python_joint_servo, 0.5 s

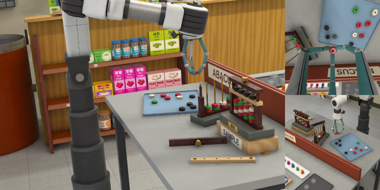R joints 75 18 -85 108 76 -95 28, 498 57 1007, 1 0 -100, 49 87 0, 22, tips 0 -15 199, 16 9 199, -15 9 199. Torso joints 485. Base. Camera -76 -1769 1468, 18 95 -28, 98 -20 -8
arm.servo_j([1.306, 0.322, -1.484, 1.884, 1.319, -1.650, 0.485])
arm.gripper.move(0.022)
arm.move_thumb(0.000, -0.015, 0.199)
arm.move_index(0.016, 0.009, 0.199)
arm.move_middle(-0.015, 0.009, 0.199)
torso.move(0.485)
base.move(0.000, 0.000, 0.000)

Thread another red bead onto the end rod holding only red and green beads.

arm.servo_j([1.327, 0.653, -1.424, 2.106, 1.398, -1.674, 0.356])
arm.gripper.move(0.007)
arm.move_thumb(0.000, -0.004, 0.195)
arm.move_index(-0.001, 0.000, 0.192)
arm.move_middle(0.001, 0.000, 0.192)
